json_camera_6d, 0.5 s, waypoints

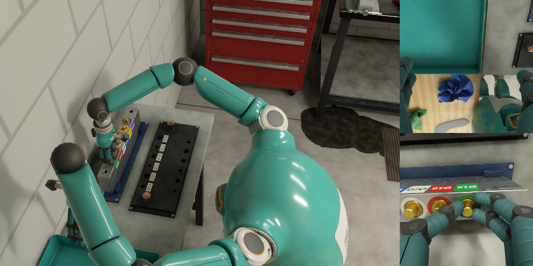R -312 82 1529, 2 67 74, -19 73 -66, 9, tips 0 -11 145, 12 18 147, -12 13 145. L -286 213 1117, 0 67 74, 24 -72 65, 126, tips 0 75 145, 12 -74 147, -12 -74 147. Base. Camera 1305, -1 -67 -74
{"right": {"position": [-0.312, 0.082, 1.529], "rotation": [0.982, 0.124, -0.144, -0.189, 0.729, -0.658], "gripper": 0.009, "thumb": [0.000, -0.011, 0.145], "index": [0.012, 0.018, 0.147], "middle": [-0.012, 0.013, 0.145]}, "left": {"position": [-0.286, 0.213, 1.117], "rotation": [-0.970, -0.179, 0.167, 0.245, -0.722, 0.647], "gripper": 0.126, "thumb": [0.000, 0.075, 0.145], "index": [0.012, -0.074, 0.147], "middle": [-0.012, -0.074, 0.147]}, "base": [0.000, 0.000, 0.000]}

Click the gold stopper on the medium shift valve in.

{"right": {"position": [-0.312, 0.083, 1.529], "rotation": [0.982, 0.124, -0.144, -0.188, 0.729, -0.658], "gripper": 0.014, "thumb": [0.000, -0.014, 0.144], "index": [0.012, 0.019, 0.146], "middle": [-0.012, 0.016, 0.144]}, "left": {"position": [-0.286, 0.213, 1.116], "rotation": [-0.970, -0.179, 0.168, 0.245, -0.720, 0.649], "gripper": 0.126, "thumb": [0.000, 0.075, 0.145], "index": [0.012, -0.074, 0.147], "middle": [-0.012, -0.074, 0.147]}, "base": [0.000, 0.000, 0.000]}
